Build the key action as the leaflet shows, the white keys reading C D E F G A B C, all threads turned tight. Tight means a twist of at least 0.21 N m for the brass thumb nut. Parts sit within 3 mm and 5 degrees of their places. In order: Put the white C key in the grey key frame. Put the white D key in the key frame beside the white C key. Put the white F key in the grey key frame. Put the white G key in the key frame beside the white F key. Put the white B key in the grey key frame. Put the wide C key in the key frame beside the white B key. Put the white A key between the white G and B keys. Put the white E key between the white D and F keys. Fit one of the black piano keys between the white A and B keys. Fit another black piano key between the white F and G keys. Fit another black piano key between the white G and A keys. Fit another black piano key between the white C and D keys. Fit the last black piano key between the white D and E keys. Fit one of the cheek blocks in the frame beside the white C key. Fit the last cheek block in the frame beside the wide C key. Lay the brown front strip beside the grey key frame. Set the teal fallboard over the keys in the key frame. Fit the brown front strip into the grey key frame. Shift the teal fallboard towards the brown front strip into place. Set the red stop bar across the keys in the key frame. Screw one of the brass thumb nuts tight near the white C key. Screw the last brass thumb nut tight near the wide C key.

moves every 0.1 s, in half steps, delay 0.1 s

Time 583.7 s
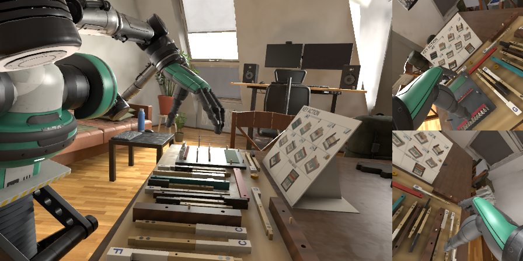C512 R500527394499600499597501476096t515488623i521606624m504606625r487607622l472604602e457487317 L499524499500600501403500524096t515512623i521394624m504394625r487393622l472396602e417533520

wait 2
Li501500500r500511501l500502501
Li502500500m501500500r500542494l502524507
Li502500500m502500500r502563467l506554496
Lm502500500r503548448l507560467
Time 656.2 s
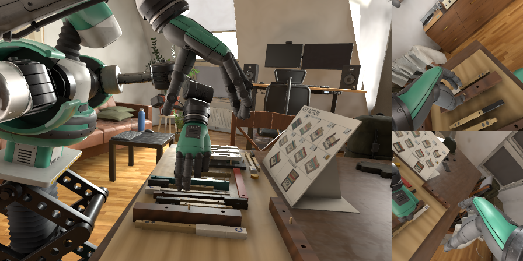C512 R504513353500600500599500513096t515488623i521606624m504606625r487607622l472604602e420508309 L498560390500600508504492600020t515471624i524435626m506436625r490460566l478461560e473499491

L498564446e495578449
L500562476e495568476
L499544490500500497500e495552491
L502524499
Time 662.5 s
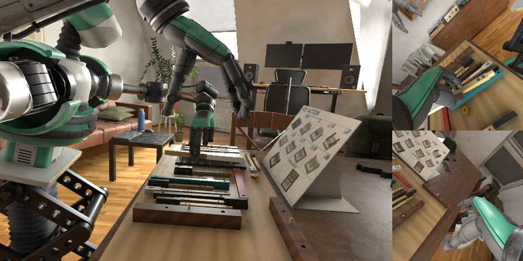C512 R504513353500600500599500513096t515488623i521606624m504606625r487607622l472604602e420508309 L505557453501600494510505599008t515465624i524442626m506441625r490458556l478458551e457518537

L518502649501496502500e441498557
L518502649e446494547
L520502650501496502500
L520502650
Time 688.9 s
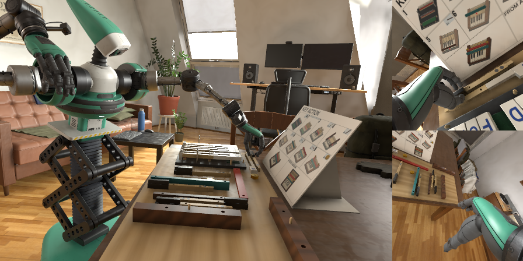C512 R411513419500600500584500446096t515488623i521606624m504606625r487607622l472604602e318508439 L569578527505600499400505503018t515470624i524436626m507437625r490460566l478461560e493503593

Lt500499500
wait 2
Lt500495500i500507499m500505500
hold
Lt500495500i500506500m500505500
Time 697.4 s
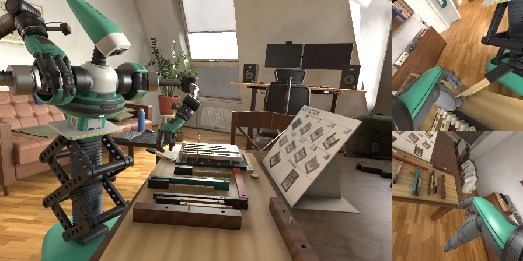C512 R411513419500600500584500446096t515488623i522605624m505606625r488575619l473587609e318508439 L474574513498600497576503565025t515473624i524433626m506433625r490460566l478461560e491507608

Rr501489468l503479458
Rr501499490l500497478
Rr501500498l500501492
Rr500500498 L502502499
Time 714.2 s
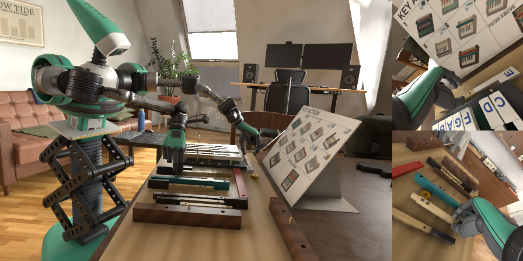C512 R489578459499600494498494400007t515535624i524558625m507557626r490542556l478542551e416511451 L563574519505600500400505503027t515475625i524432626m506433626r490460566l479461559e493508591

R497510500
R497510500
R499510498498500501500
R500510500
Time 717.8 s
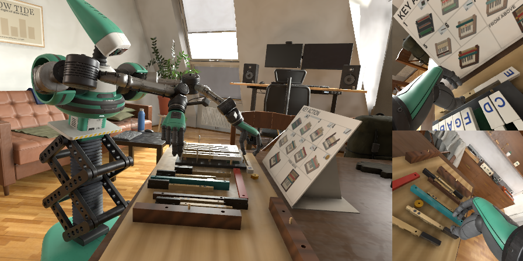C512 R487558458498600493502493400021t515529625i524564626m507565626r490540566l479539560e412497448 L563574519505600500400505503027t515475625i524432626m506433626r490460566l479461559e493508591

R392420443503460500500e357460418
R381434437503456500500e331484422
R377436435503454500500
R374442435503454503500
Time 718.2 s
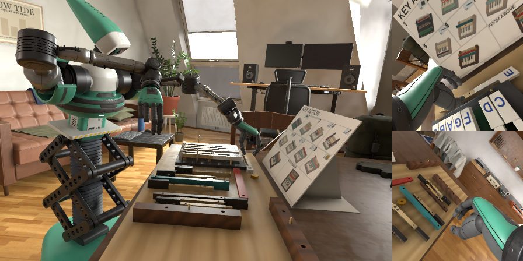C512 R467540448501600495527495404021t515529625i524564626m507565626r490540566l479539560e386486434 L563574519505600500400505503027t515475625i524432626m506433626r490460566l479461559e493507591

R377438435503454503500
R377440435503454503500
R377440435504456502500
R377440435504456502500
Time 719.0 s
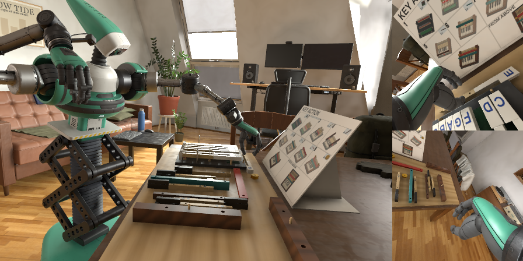C512 R420517423502600500577498437021t515529625i524565626m507565626r490540566l479539560e324507435 L563574519505600500400505503027t515475625i524432626m506433626r490460566l479461559e493508591

R466482482500486503500
R485492492
hold
hold
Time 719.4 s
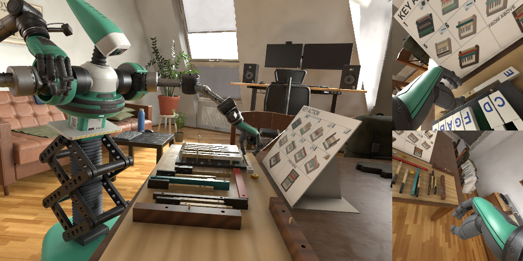C512 R412513419501600500584499446021t515529625i524565626m507565626r490540566l479539560e320510438 L563574519505600500400505503027t515475625i524432626m506433626r490460566l479461559e493508591

L501502502501500504500t500497500i500504500m500502500
L501504502501500510500t500496499i500503499m500502499
L504506502502500514500t501491498i499506498m500505498r500500498l500500499
L504506502502500514500t500498500i500502500m500501500r499500500l501500500
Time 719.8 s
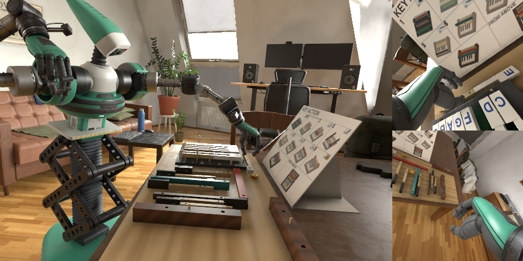C512 R412513419501600500584499446021t515529625i524565626m507565626r490540566l479539560e320510438 L563575519500600500400500503021t515471624i524436625m506434625r490460566l479461559e493508590

R500498500 L504508502502500514500t500494499i499503500m500503500r500500499l500500499
L503510503501500513500t501490497i499505499m500505499r500500497l500500497
L501514502t500502500i500498500m500500501r500500501l500500501
L502514499t499506502m500498501r500500502
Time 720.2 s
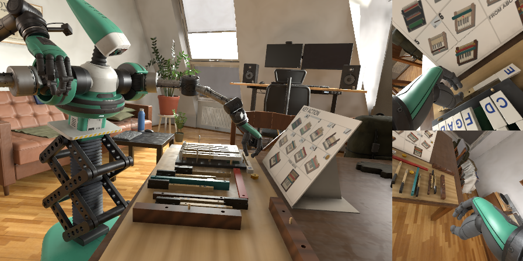C512 R412513419501600500584499446021t515529625i524565626m507565626r490540566l479539560e320510438 L564577520491600501400491503007t516462622i523441624m506439624r490460564l479461557e493509587

L510510499r500500502l500500502
L517502501
L521502500t500501500
L520502498
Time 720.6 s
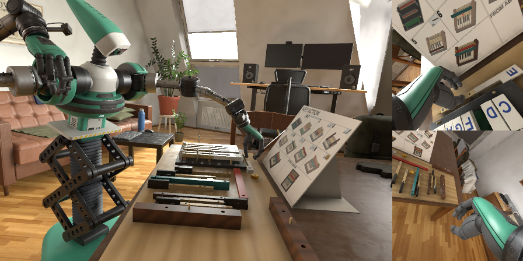C512 R412513419501600500584499446021t515529625i524565626m507565626r490540566l479539560e320510438 L566578520490600501401490503020t515471625i523436625m506436625r490460566l478461560e493511585

L513492499502500499500
L503482500502500496500t501498499
L490478501501500489500
L479482503500500482500t500499500
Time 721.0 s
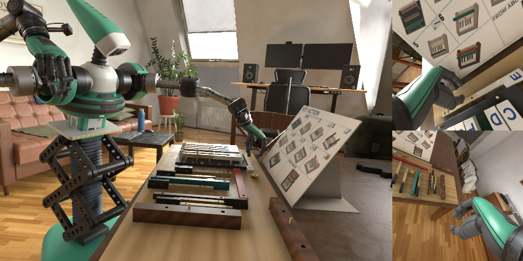C512 R412513419501600500584500446021t515529625i524565626m507565626r490540566l479539560e320510438 L568577519492600502400492503019t515470624i523436625m506436625r490460566l478461560e493511583

L476490503498500480500
L480494502498500486500
L489498502499500493500e501490513
hold
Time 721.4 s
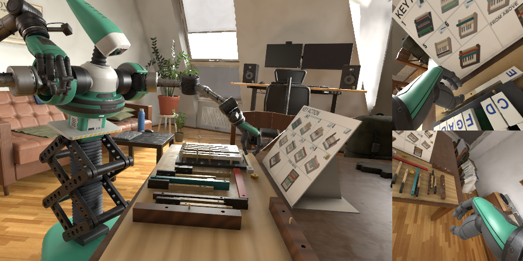C512 R412513419501600500584499446021t515529625i524565626m507565626r490540566l479539560e320510438 L564575520504600501400504503019t515470624i523436625m506436625r490460566l478461560e493508590

R500500500 L500498500
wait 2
L500500500
L499502498500500503500
L499502498500500506500
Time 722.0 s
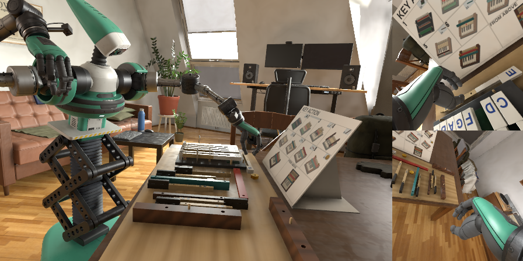C512 R412513419501600500584499446021t515529625i524565626m507565626r490540566l479539560e320510438 L564575520504600501400504503019t515470624i523436625m506436625r490460566l478461560e493507591

L499504498501500507500
L498504501501500507500
L498504501501500507500
L500502500501500507500
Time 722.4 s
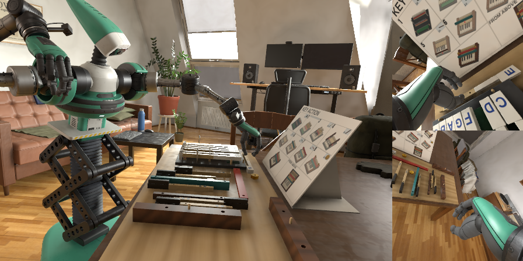C512 R412513419501600500584499446021t515529625i524565626m507565626r490540566l479539560e320510438 L564576519500600501400500503019t515470624i523436625m506436625r490460566l478461560e493508590

L499502498501500507500
L500502500500500506500
L498504501500500506500
L498504501501500507500
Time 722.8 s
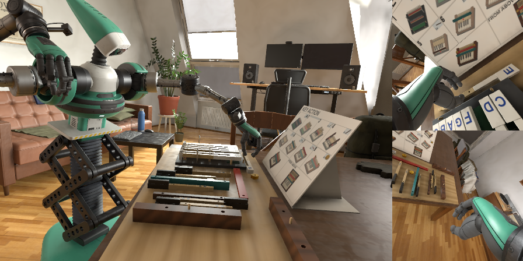C512 R412513419501600500584499446021t515529625i524565626m507565626r490540566l479539560e320510438 L563576519495600501400495503019t515470624i523436625m506436625r490460566l478461560e493509588

L498506501501500507500
L500508500500500506500
L500510500
L499510498
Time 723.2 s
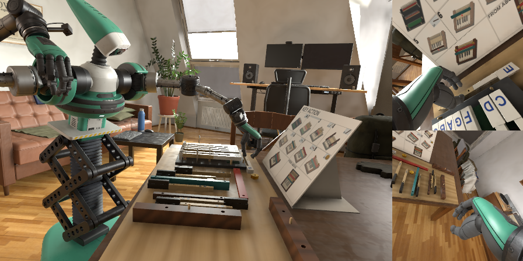C512 R412513419501600500584499446021t515529625i524565626m507565626r490540566l479539560e320510438 L563578520490600502401490503019t515470624i523436625m506436625r490460566l478461560e493510587

L500510500
L500510500
hold
L500498500
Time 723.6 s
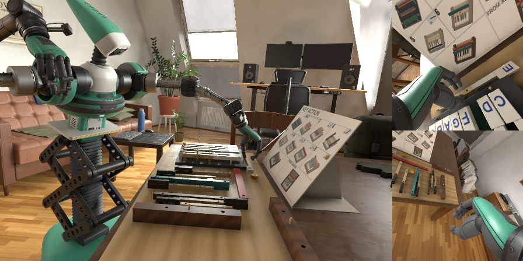C512 R412513419501600500584499446021t515529625i524565626m507565626r490540566l479539560e320510438 L563579519490600501401490503019t515470624i523436625m506436625r490460566l478461560e493511586

hold
hold
hold
hold
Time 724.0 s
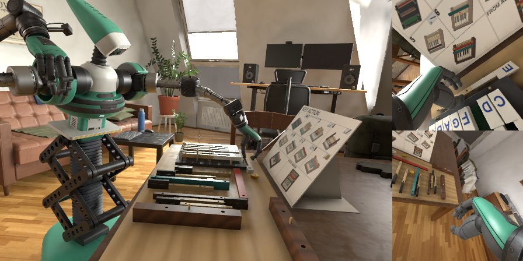C512 R412513419501600500584499446021t515529625i524565626m507565626r490540566l479539560e320510438 L563579519490599501401490503019t515470624i523436625m506436625r490460566l478461560e493511586

hold
L504500502
L510500502
L513502499
L511502498
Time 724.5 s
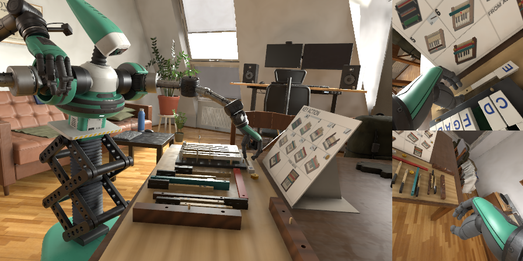C512 R412513419501600500584499446021t515529625i524565626m507565626r490540566l479539560e320510438 L564579520490599501401490503019t515470624i523436625m506436625r490460566l478461560e493511586

L511502498
L513500499
Lt501499500
hold
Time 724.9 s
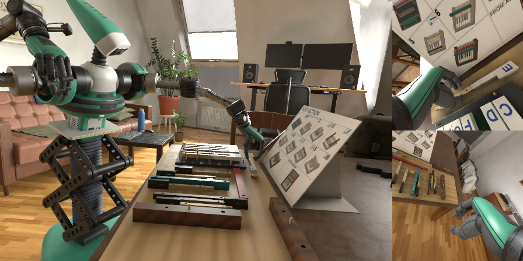C512 R412513419501600500584499446021t515529625i524565626m507565626r490540566l479539560e320510438 L566580519490599501401490503019t515471624i523436625m506436625r490460566l478461560e493512584

L500488500500500497500
L498478501500500494500
L491476502501500489500
L484484503498500483500
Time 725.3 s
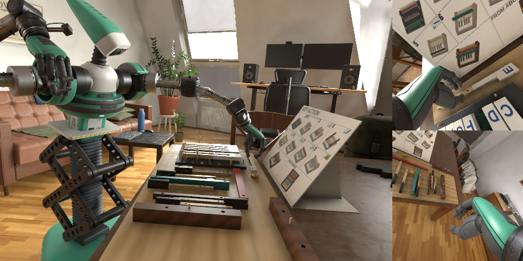C512 R412513419501600500584499446021t515529625i524565626m507565626r490540566l479539560e320510438 L567577519493600502400492503019t515470624i523436625m506436625r490460566l478461560e493511584

L483490502498500483500
L487492503498500486500
L493496501501500492500t499500500
L497498500
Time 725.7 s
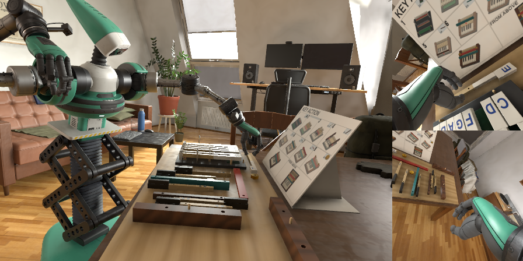C512 R412513419501600500584499446021t515529625i524565626m507565626r490540566l479539560e320510438 L564575520504600501400504503018t515470624i523436625m506436625r490460566l478461560e493508590

hold
hold
Re507512496 L501510502500502500500e505514503
L503520500
L503528500503502500500
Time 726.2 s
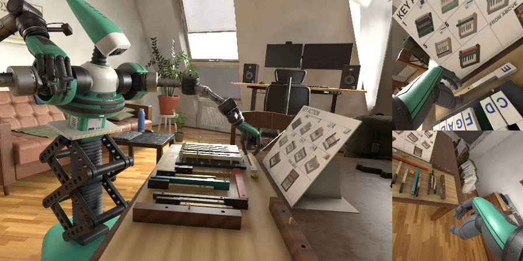C512 R412513419501600500584499446021t515529625i524565626m507565626r490540566l479539560e320510438 L564575520505600501400505503018t515470624i523436625m506436625r490460566l478461560e493509591

L503518497
hold
L498506501
hold
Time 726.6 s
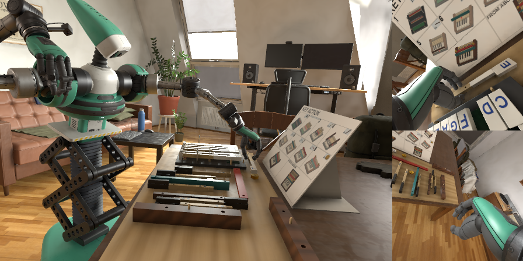C512 R412513419501600500584499446021t515529625i524565626m507565626r490540566l479539560e321511437 L565580520504600502400504504018t515470624i523436625m506436625r490460566l478461560e494512590

hold
hold
Lt500495500i500504500m500505500
hold
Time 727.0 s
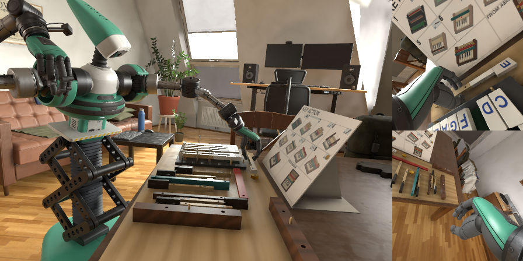C512 R412513419501600500584500446021t515529625i524565626m507565626r490540566l479539560e321512437 L565580520505600502400504504018t515470624i523436625m506436625r490460566l478461560e494512590

Lt500495500i500505500m500505500
L500500500t500495500i500505500
Lt501500500i500505500m500501499
Lt501496498i500501499m500503498
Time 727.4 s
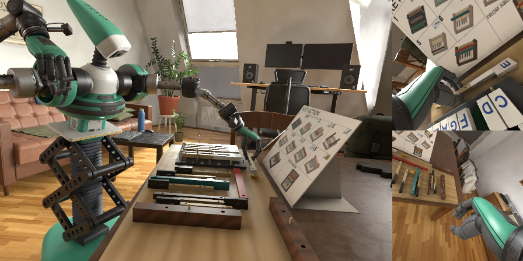C512 R412513419501600500584499446021t515529625i524565626m507565626r490540566l479539560e321512437 L565580520505600502400505504010t515466625i524441626m506441626r490460566l478461560e494512590

Lt501491497i499502499m500505498r500500497l501499498
Lt501489497i499502499
L500490500i499503499r500500497l501500497
L500474500t501491497r500500497l501500498
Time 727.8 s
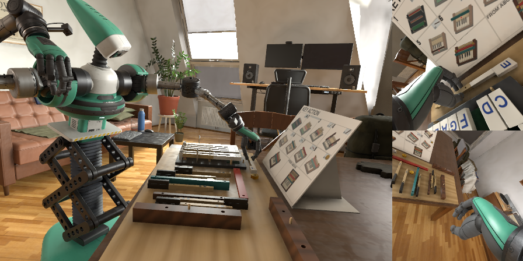C512 R412513419501600500584499446021t515529625i524565626m507565626r490540566l479539560e321512437 L565580520505600502400504504009t515465624i523441626m507441625r490460564l479460558e494512590

L500444500r500500497l500500498
L498414501500498500500r500500497l500500498
L484402500500484500500e497454505
L459412499500464500500t500492498i500505498r500499497l500499498
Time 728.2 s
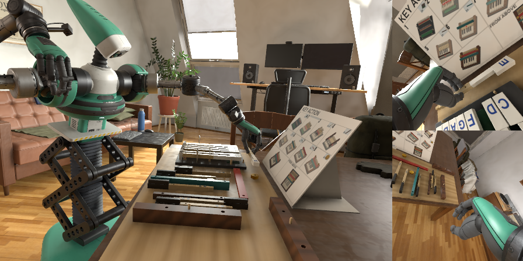C512 R412513419501600500584500446021t515529625i524565626m507565626r490540566l479539560e321512437 L565570520505600502400505504008t515464624i523441626m507441626r490460560l479460555e494508592

L438442496500446500500
L428472494498434501500l500499498
L422492493498428501500i499503499r499499498l500499498
L420500493501426502500e492496443
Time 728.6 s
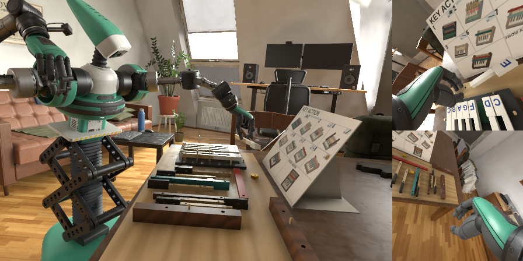C512 R412513419501600500584499446021t515529625i524565626m507565626r490540566l479539560e321512437 L554558519504600502404504472008t515465624i524442625m507441626r490459558l478459553e493502589

L417500493501426502500e491498438
L417500493501424502500r500498499e487492437
L417502496500424500500e486484438
L419500496502424499500e481476439
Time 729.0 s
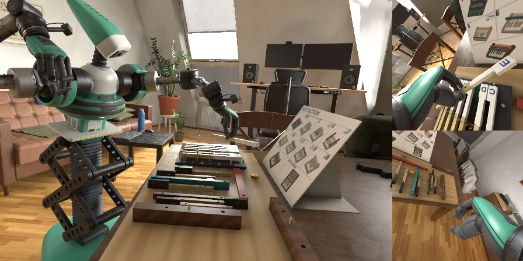C512 R412513419501600500584499446021t515529625i524565626m507565626r490540566l479539560e321511437 L538558517502600503430503429009t515465624i524441625m507441626r490458556l478458551e492501578

L422500496503426500500e478474448
L425498496501430502500e478470453
L434508497500440500500e482478465
L448524498500452500500e486488469
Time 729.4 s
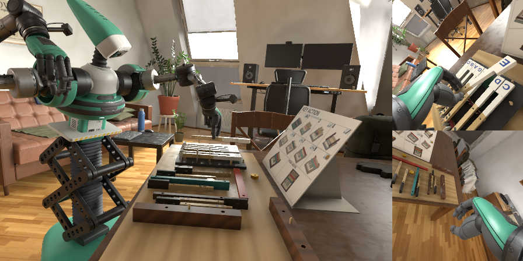C512 R412513419501600500584500446021t515529625i524565626m507565626r490540566l479539560e321511437 L522558516501600504473504404009t515465624i524441625m507441626r490457556l478458551e488496568

L466538498501468502500e490502477
L483538499501484502500e491500481
L494530500e494500487
L498514501500498500500e498500494
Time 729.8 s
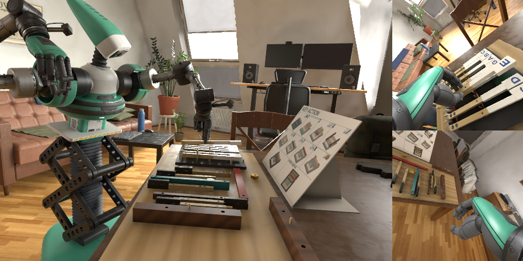C512 R412513419501600500584499446021t515529625i524565626m507565626r490540566l479539560e321511437 L514563515500600504496504400009t515465624i524441625m507441626r490457556l478458551e486495563

Le499498498
hold
hold
L500498500498500501500
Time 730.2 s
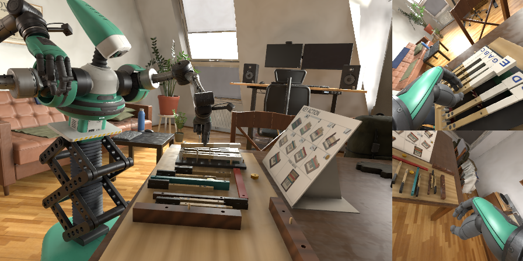C512 R412513419501600500584500446021t515529625i524565626m507565626r490540566l479539560e321512437 L514565515500600504497504400009t515465624i524441625m507441626r490457556l478458551e485494562

L500500500500500503500
L502504499500500506500
L502506499500502506500
L503506497500502506500
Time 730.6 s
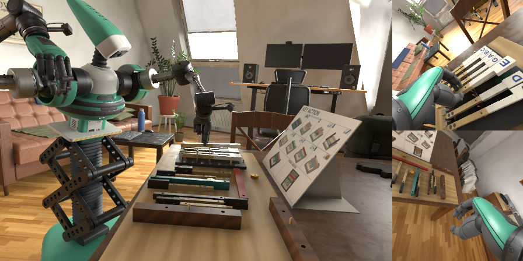C512 R412513419501600500584499446021t515529625i524565626m507565626r490540566l479539560e321512437 L514566515498600504497504400009t515465624i524441625m507441626r490457556l478458551e485495562

L502506499500502506500
L502508499
L501508502500500503500
L501510502
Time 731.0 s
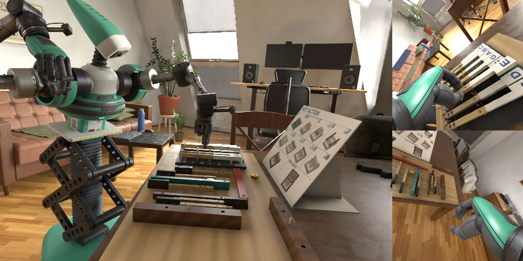C512 R412513419501600500584499446021t515529625i524565626m507565626r490540566l479539560e321512437 L515567515494600504496504400009t515465624i524441625m507441626r490457556l478458551e485496561

L498508501500498500500
L498508501
L498504501500498500500
L501502502500498500500
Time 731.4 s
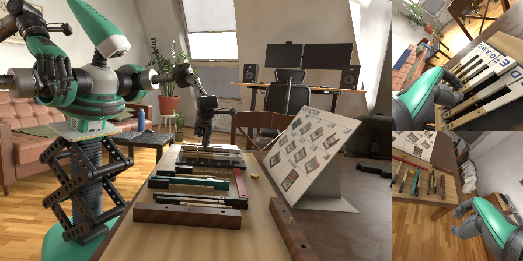C512 R412513419501600500584499446021t515529625i524565626m507565626r490540566l479539560e321512437 L515569515494600504497504400009t515465624i524441625m507441626r490457556l478458551e485497561

L500500500500502500500
L499500498500504500500
L499500498500504500500
hold
